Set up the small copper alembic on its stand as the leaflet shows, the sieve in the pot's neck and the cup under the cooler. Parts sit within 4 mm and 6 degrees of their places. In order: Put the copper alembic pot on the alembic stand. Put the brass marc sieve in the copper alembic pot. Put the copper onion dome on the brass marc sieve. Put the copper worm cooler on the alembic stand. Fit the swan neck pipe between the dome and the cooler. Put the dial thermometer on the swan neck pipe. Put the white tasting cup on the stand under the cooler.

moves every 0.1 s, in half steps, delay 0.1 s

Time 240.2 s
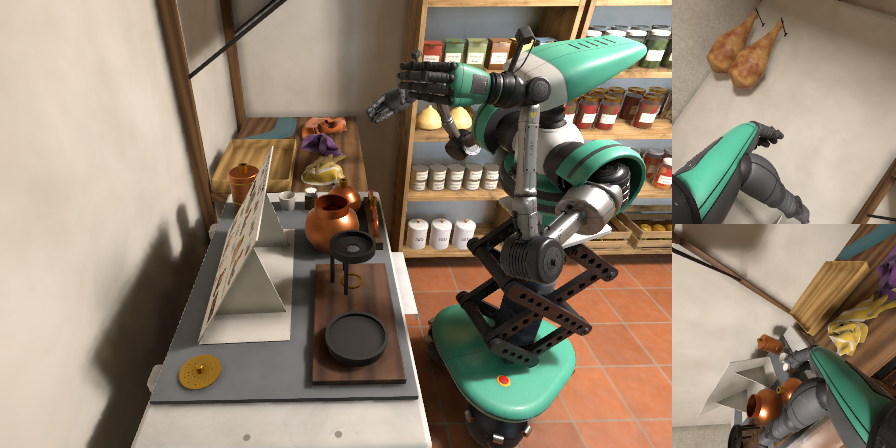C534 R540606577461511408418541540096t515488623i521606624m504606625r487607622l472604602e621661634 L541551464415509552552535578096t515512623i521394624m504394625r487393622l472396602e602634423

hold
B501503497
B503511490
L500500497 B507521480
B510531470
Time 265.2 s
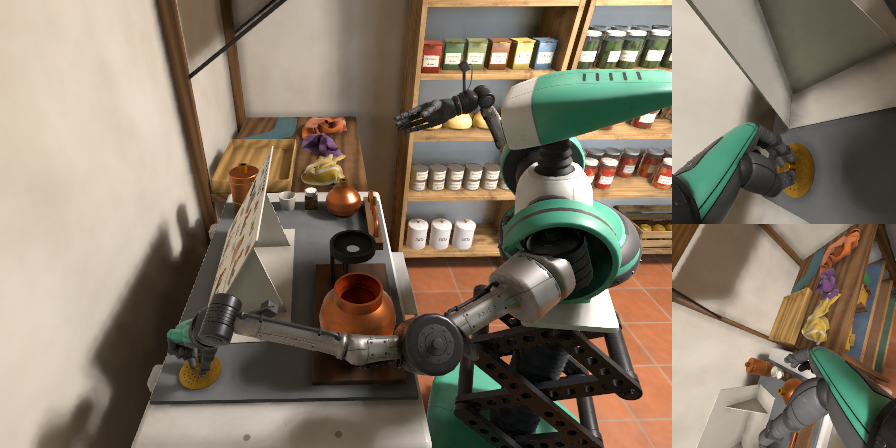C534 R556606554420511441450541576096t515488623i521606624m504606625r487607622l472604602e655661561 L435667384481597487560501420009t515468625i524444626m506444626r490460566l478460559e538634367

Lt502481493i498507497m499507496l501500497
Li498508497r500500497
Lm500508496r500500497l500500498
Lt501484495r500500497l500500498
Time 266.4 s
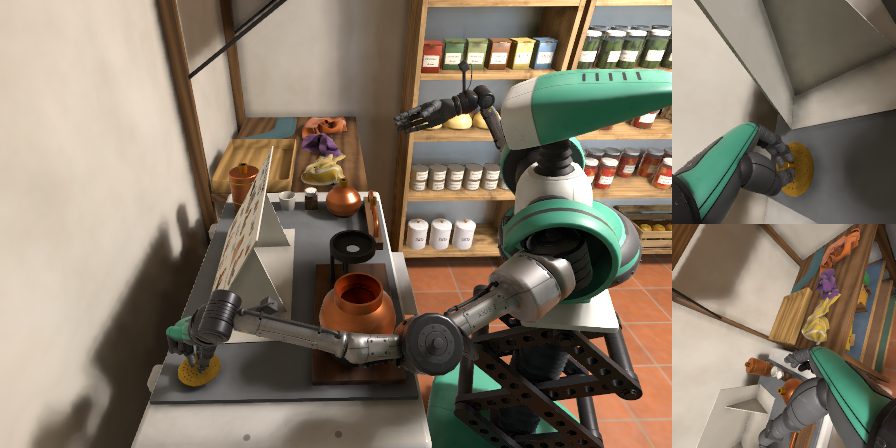C534 R556606554420511441450541576096t515488623i521606624m504606625r487607622l472604602e655661561 L435664384481597486560501420005t515464624i523444625m506444625r490459557l478459552e538633366

L563432489500506500500r500498499e540492439
L577432487500508500500e548486430
L584432486500510500500
L585432491499510498500
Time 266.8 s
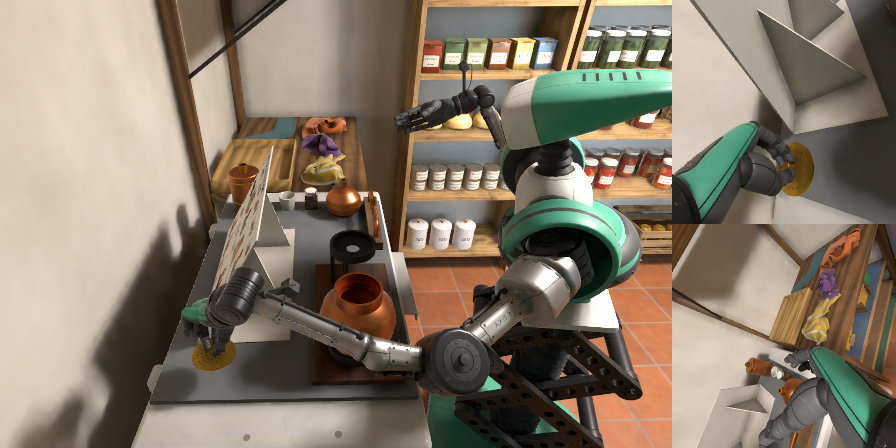C534 R556606554420511441449541576096t515488623i521606624m504606625r487607622l472604602e655661561 L447650382479597487557501418005t515464624i523444625m506444625r490457556l478458551e546631354

L585432498499514498500
L586434507500518497500
L588436516500520497500
L588438523500520497500
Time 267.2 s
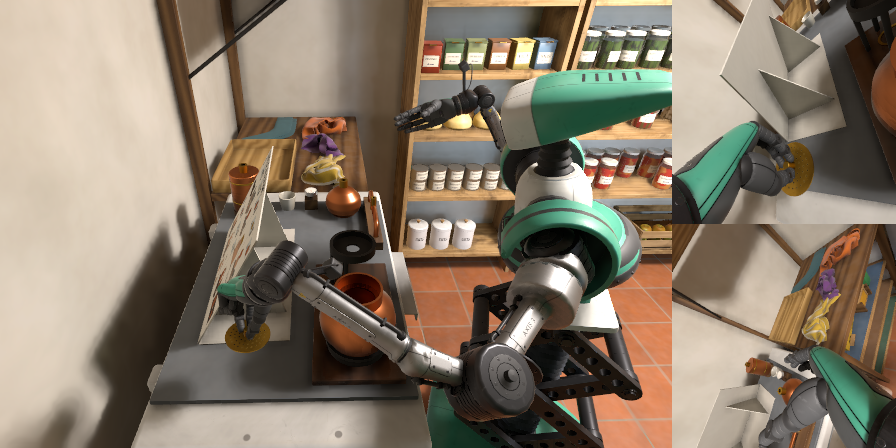C534 R556606554420511441449541576096t515488623i521606624m504606625r487607622l472604602e655661561 L465636381478597488549500413005t515464624i523444625m506444625r490457556l478458551e556626343

L589442527500518497500
L590446529499516498500
L593454534499516498500
L596464537502516499500
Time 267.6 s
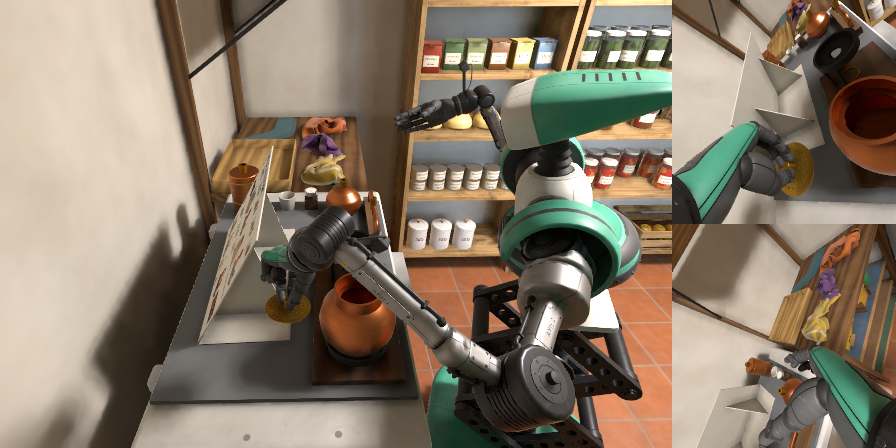C534 R556606554420511441449541576096t515488623i521606624m504606625r487607622l472604602e655661561 L483625387477597489538499407005t515464624i523444625m506444625r490457556l478458551e564620337

L596472541502514499500
L595480540500514497500
L583494536500512497500
L564508528502510499500
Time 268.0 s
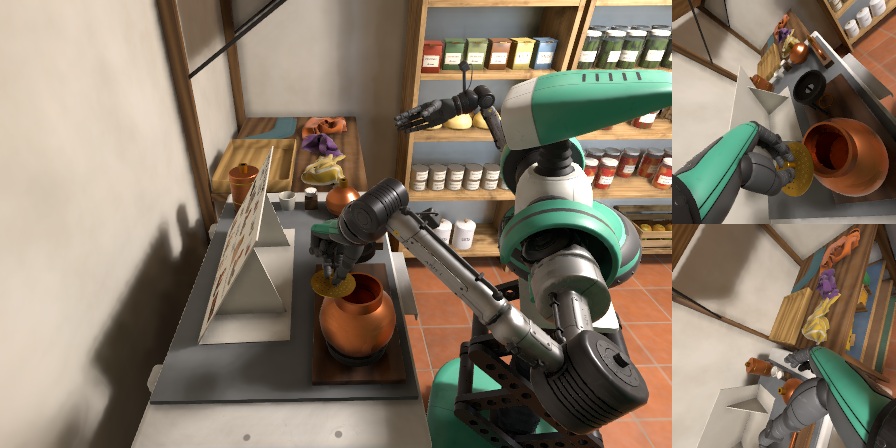C534 R556606554420511441449541576096t515488623i521606624m504606625r487607622l472604602e655661561 L503619395476597491528498404005t515464624i523444625m506444625r490457556l478458551e579607331

L539520516
L515524507
L503518500
hold
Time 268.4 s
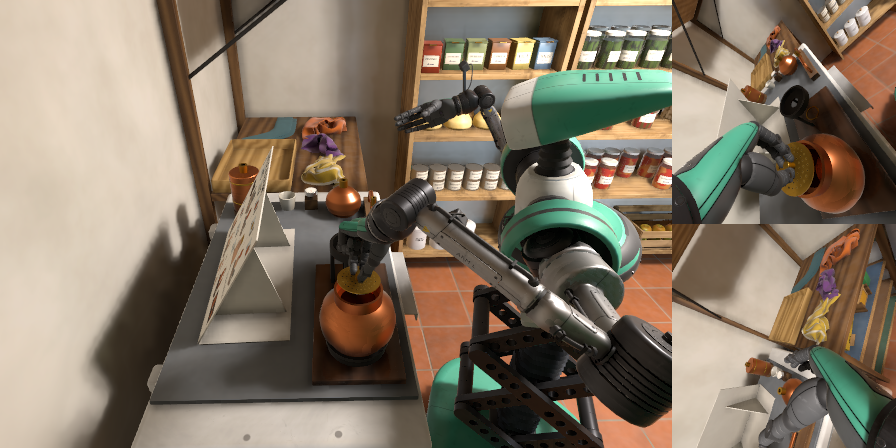C534 R556606554420511441449541576096t515488623i521606624m504606625r487607622l472604602e655661561 L512622399476597492523498403005t515464624i523444625m506444625r490457556l478458551e589601330

hold
L500498500
Lt500484494
L499500498503500500500
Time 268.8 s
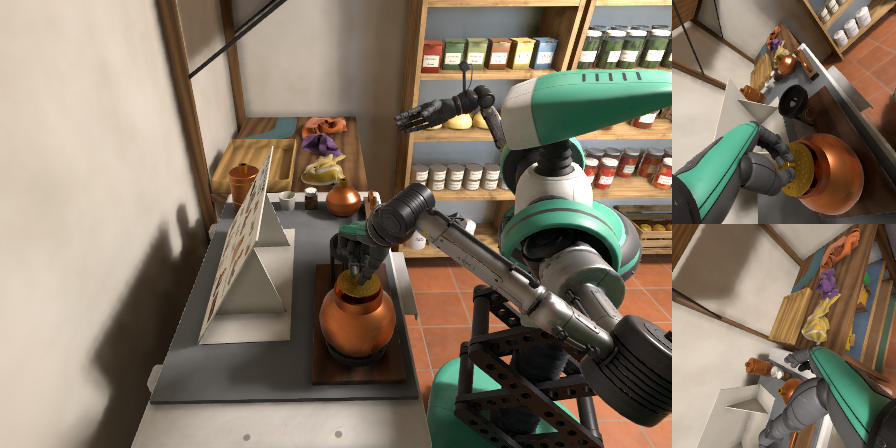C534 R556606554420511441450541576096t515488623i521606624m504606625r487607622l472604602e655661561 L512623399476597493523498403005t515464624i523444625m506444625r490457556l478458551e589601330

L499502498505500504500
L499502498505500504500
L499502498505500504500
L499506498
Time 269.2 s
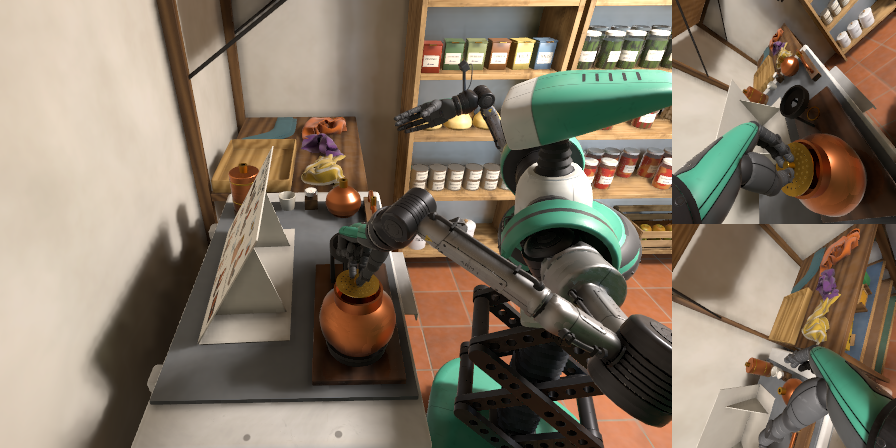C534 R556606554420511441450541576096t515488623i521606624m504606625r487607622l472604602e655661561 L512624399474597496523502403005t514464624i523444625m506443625r490457556l478458551e591600330

L500510500
L501510502
L501508502
L503504500
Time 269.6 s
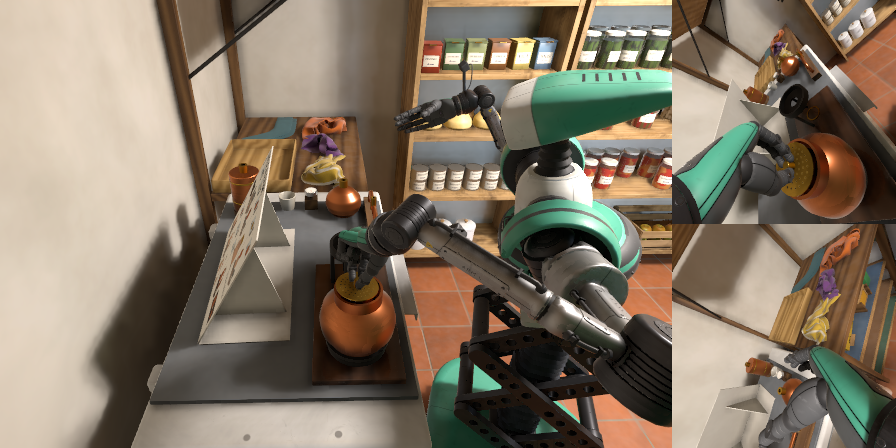C534 R556606554420511441450541576096t515488623i521606624m504606625r487607622l472604602e655661561 L512626399474596497523503403005t514464624i523444625m506443625r490457556l478458551e593600330

L504502499
L506500501
L507500503
L507500503
